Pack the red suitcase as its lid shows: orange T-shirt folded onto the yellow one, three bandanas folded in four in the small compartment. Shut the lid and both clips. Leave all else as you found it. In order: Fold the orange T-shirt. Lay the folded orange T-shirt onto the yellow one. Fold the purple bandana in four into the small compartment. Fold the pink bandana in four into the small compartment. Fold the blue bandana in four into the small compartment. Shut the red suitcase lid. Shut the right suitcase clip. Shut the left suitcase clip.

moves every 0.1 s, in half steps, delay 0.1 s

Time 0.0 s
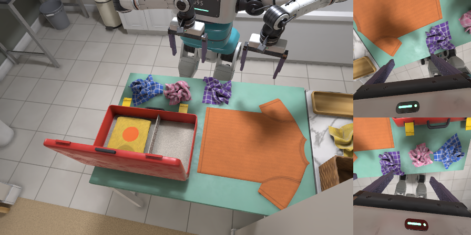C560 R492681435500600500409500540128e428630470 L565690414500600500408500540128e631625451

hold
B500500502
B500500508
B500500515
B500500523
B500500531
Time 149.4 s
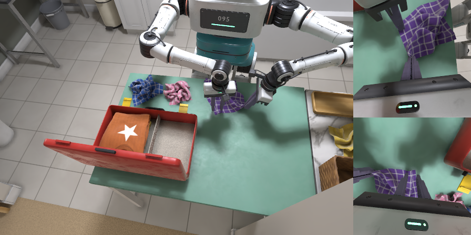C560 R522727394500600500400500502029e455651426 L556726394469595506518500598002e649654408

R496502500500536500500
R496502500500536500500
R498500500500536500500
R498500500500536500500
R496500500500536500500
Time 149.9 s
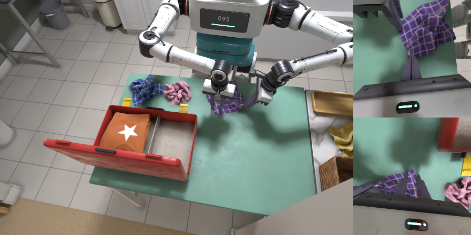C560 R521727394500600500407500536029e454651426 L556726394469595506518500598002e649654408

R496500500500536500500
R496500500500536500500
R498500500500536500500
R498500500500536500500
R498502500500536500500
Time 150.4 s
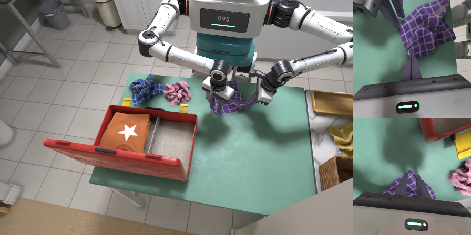C560 R520727394500600500424500565029e453650426 L556726394469595506518500598002e649654408

R496502500500536500500
R496500500500536500500
R498500500500534500500
R498500502500534500500
R498500502500534500500
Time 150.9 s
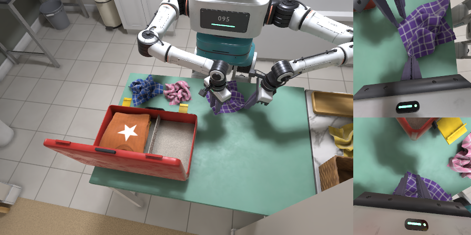C560 R520728394500600500450500587029e453650426 L556726394469595506518500598002e649654408

R498500500500534500500
R498500500500532500500
R498500500500530500500
R498500500500518500500
R500500500500506500500
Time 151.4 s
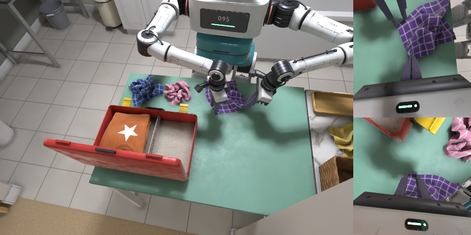C560 R519728395500600500478500598029e452650427 L556726394469595506518500598002e649654408

hold
hold
R498508500
R498516500
R498518500
R498516500
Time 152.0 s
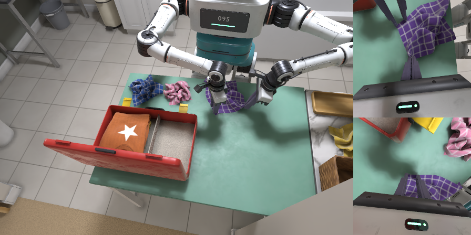C560 R519729395500600500479500598029e452651427 L556726394469595506518500598002e649654408

R498510500
R498504500
hold
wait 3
R500502500
R500504500
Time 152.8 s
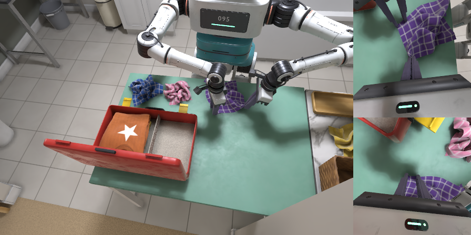C560 R518732395500600500479500598029e452652427 L556726394469595506518500598002e649654408

hold
hold
R500502500
R500504500
R500506500
R500506500500500500493
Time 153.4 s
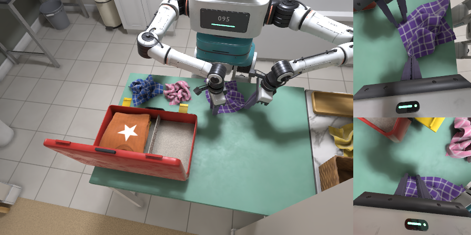C560 R518732395500600500479500598029e452652427 L556726394469595506518500598002e649654408

hold
R500506502500500500490
R500506504
R498504504500500500493
hold
R498506502500500500497
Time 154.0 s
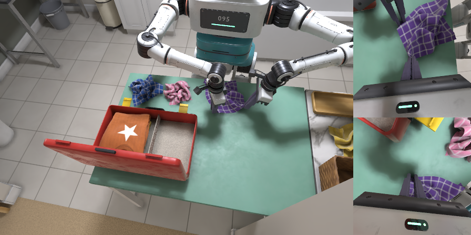C560 R518733395500600500479500598012e451652427 L556726394469595506518500598002e649654408

R498506504
R498504504
hold
R498506502500500500495
hold
